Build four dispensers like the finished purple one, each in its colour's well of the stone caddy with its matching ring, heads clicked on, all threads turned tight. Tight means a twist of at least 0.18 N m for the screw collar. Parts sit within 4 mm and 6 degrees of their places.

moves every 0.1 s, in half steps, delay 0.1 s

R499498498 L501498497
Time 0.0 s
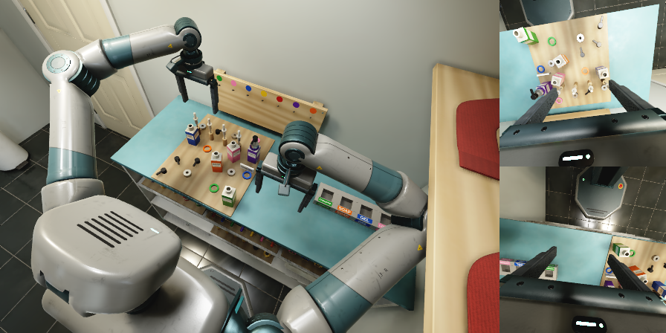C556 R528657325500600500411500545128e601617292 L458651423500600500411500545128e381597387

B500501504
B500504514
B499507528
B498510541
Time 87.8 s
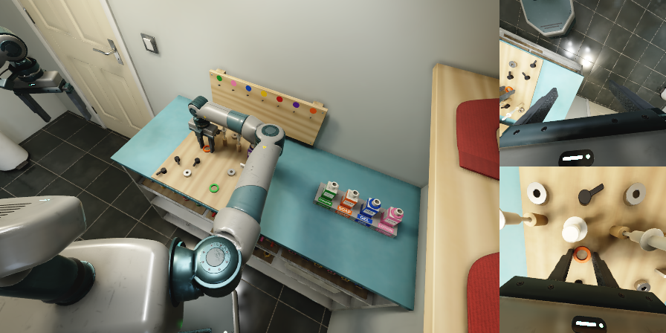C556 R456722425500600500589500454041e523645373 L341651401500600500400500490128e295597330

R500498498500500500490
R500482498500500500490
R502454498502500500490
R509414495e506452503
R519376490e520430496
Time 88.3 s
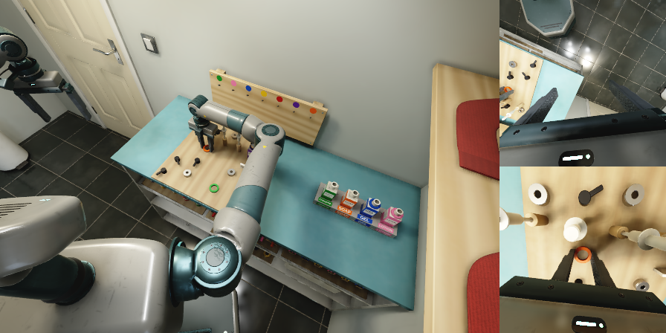C556 R456720425500600500589500454041e523644373 L341651401500600500400500490128e295597330

R538354479502500498500
R557346469504500498500
R584356457504500496500
R605372447506500497500
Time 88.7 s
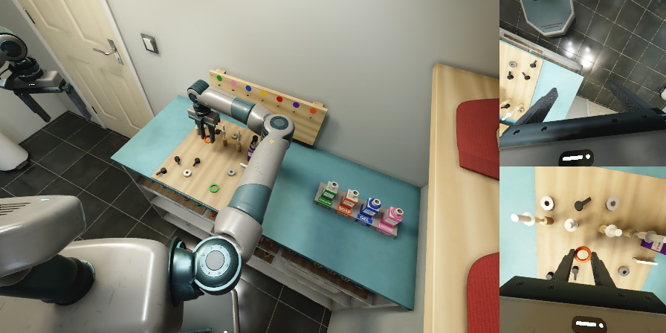C556 R461699423501600502589500454041e529632371 L341651401500600500400500490128e295597330

R626394439506500497500
R643418431507500495500
R651442425505500494500
R658462422505500494500
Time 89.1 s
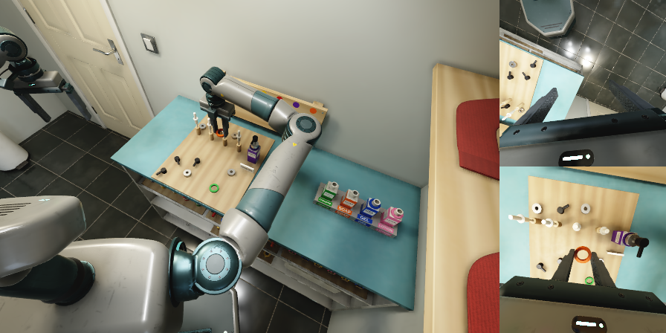C556 R482679413503600507589501454041e552623357 L341651401500600500400500490128e295597330

R662478420507500495500
R662490418506500497500e617512378
R662500418506500497500e610516369
R662508418507500495500e603522361
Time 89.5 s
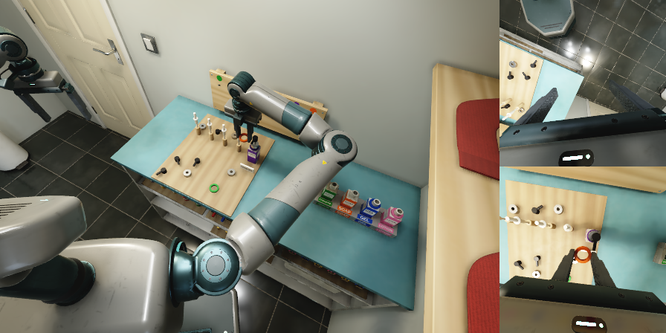C556 R505675403505599511589501454041e567624343 L341651401500600500400500490128e295597330

R660514418507500495500e594526354
R660516420507500495500
R658516420507500495500
R658516420507500495500
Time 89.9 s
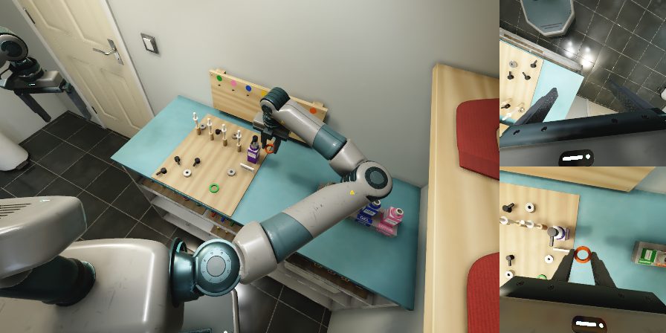C556 R531677390507599515589501455041e583627319 L342651401500600500400500490128e295597330

R658516420507500495500
R660516420507502495500
R660516420509502495500
R660514420509500495500e515530351 Le504504504
